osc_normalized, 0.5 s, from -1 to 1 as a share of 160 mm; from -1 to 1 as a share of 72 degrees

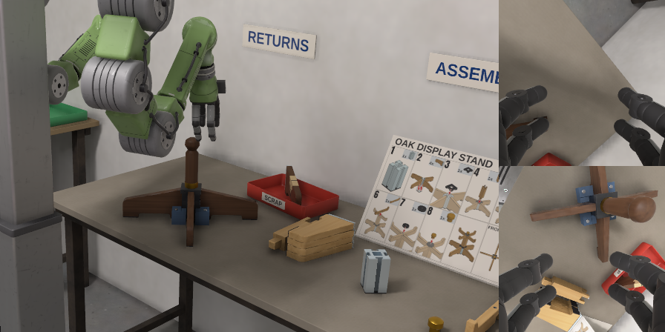R 424 -78 300, 24 9 -97, 79 56 25, 55, tips 18 -36 147, 18 36 147, -18 36 147, -18 -36 146. L 501 351 262, 31 11 -95, 68 67 30, 69, tips 19 43 147, 18 -42 147, -18 -43 147, -18 43 147. Base. Camera -797 -1185 758, 74 59 -32, 63 -77 5

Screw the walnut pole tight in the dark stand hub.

[-0.068, -0.108, 0.011, 0.002, -0.031, 0.018, 0.12, 0.000, 0.000, 0.000, 0.000, 0.000, 0.000, 0.000, 0.000, 0.000, 0.000, 0.000, 0.000, 0.004, 0.003, -0.003, 0.000, 0.000, 0.000, -0.11, 0.000, 0.000, 0.000, 0.000, 0.000, 0.000, 0.000, 0.000, 0.000, 0.000, 0.000, 0.000, 0.000, 0.000, 0.000]
